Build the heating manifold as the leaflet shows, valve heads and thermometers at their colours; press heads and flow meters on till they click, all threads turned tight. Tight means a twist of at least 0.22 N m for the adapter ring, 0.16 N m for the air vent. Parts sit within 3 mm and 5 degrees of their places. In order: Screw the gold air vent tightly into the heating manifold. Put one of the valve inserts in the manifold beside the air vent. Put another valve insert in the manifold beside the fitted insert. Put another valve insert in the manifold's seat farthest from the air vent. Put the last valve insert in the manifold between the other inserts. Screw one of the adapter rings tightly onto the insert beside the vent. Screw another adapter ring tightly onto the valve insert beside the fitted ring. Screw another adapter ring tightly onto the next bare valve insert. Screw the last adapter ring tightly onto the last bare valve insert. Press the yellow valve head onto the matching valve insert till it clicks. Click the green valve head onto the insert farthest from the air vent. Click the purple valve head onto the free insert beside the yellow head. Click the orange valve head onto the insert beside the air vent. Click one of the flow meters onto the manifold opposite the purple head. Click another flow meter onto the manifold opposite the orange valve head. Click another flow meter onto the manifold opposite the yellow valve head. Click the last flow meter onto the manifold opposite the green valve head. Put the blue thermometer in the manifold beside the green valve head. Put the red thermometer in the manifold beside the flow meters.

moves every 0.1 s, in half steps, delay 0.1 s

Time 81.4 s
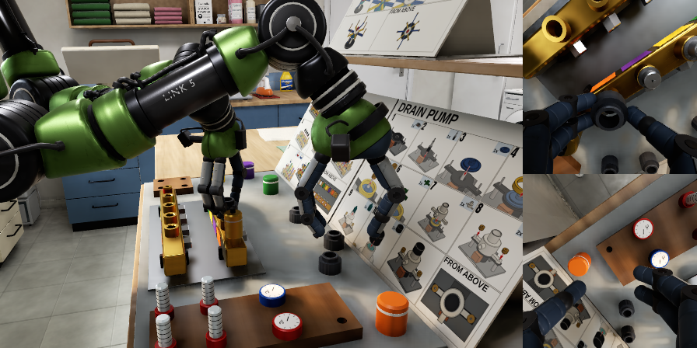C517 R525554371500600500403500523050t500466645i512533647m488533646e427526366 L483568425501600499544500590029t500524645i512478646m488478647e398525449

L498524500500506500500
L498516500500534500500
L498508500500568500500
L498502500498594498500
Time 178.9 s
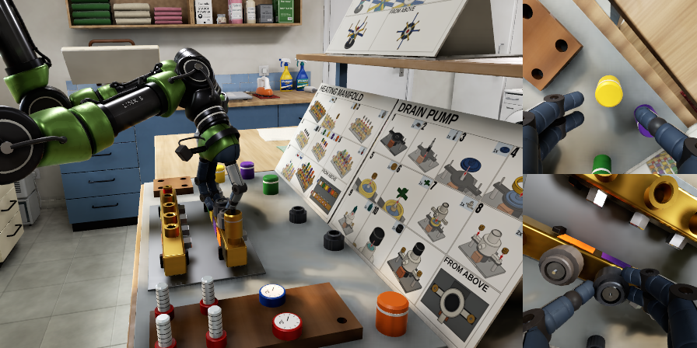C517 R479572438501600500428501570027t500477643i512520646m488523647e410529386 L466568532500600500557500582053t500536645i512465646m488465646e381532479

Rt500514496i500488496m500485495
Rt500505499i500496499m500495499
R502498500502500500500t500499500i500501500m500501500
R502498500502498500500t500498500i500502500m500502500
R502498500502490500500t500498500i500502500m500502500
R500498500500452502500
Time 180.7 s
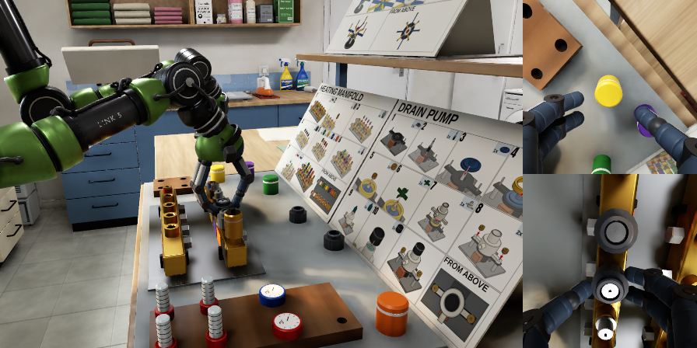C517 R479572439500600500408500462030t500475645i512522646m488521646e401533374 L466568532500600500557500582053t500536645i512465646m488465646e381532479

R500500496500638500500t500518493i500488496m500484494
R500500498500642498500m500483494
R500500500498636498500i500491497m500480493
R500498502498598498500i500492498
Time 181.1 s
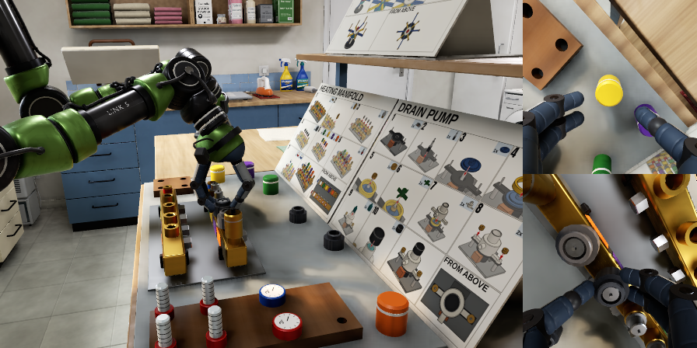C517 R479572438499600501406499533027t500477643i512518645m488523647e406531380 L466568531500600500557500582053t500536645i512465646m488465646e381532479

R504496506498554498500i500492498m500481494
hold
Rt500516494i500493497m500477493
R509498509502504498500
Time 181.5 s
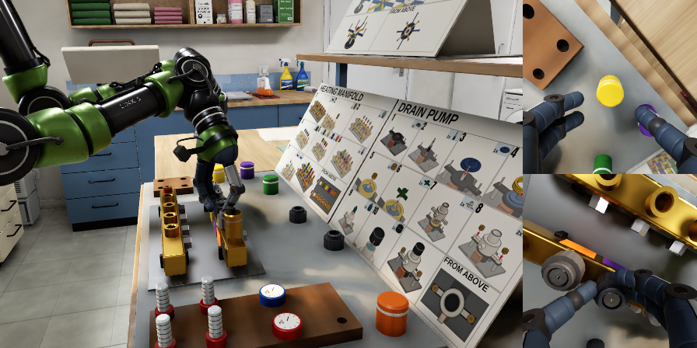C517 R478573437499600499428500569023t500479643i512513644m488525647e410529386 L466568531500600500557500582053t500536645i512465646m488465646e381532479

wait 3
Rt500508498i500496499m500488498
R509498511502500498500t500501500i500500501m500499500
R509498511502498498500t500499500i500502500m500501500
R509494511t500497500i500503500m500502500
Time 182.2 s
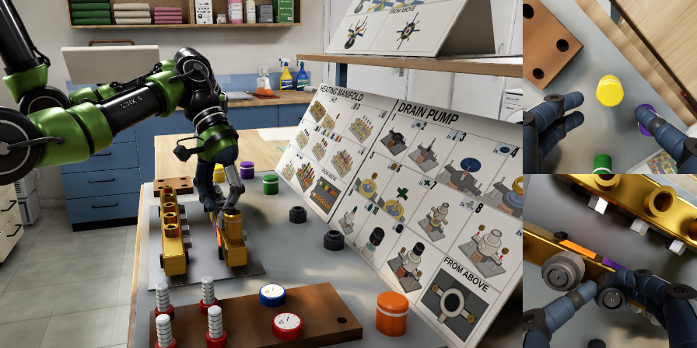C517 R478572437499600499428500569024t500479643i512513644m488526647e410529386 L466568531500600500557500582053t500536645i512465646m488465646e381532479

R509474511502498498500i500503500
R513448509t500501500i500501500m500499500
R530424506502494498500t500492501i500514501m500506499
R548424496500488500500t500492502i500515501m500505500
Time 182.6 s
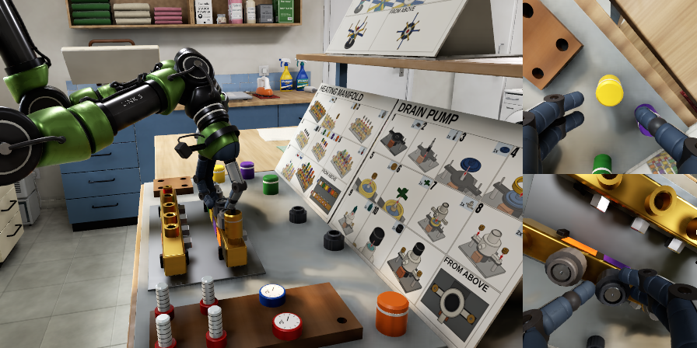C517 R479569438500600500427500568030t500476643i512519645m488528647e410529386 L466568531500600500557500582053t500536645i512465646m488465646e381532479

R575452486500482500500t500492502i500514502m500504500
R600488478500478500500t500495501
R614518475500478500500
R622530476500476498500m500500499
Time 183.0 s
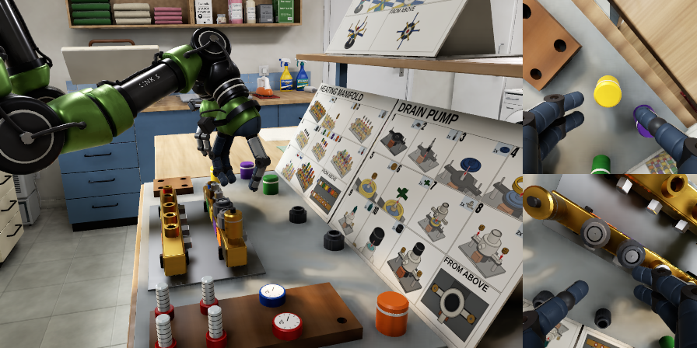C517 R491561437500600500421500562047t500468645i512532646m488533647e417526389 L466568532500600500557500582053t500536645i512465646m488465646e381532479

R624532478500476498500
R624532478500476498500
R622532478500476498500
R616530479502478498500
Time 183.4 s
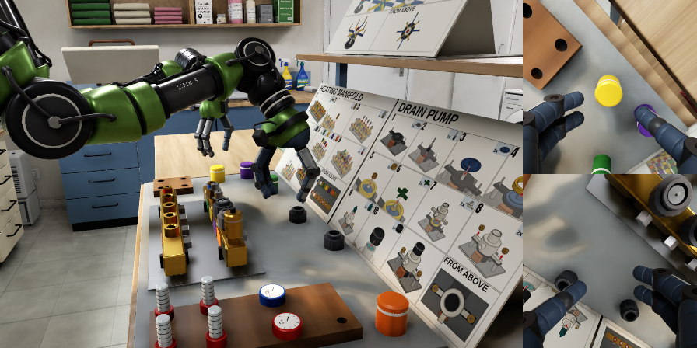C517 R512566433499600500414500550049t500466645i512532647m488532646e428521391 L467568532500600500557500582053t500536645i512465646m488465646e381532479

R596524482502480498500
R573518486502486498500
R541510489
R519504493500496498500
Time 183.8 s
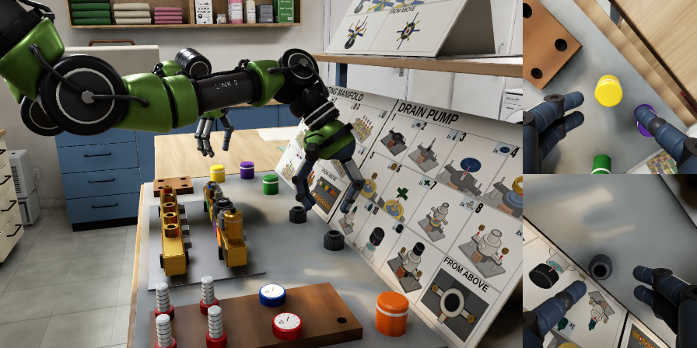C517 R529571430499600500408499540049t500466645i512532647m488533646e439514392 L467568532500600500557500582053t500536645i512465646m488465646e381532479

hold
hold
hold
hold
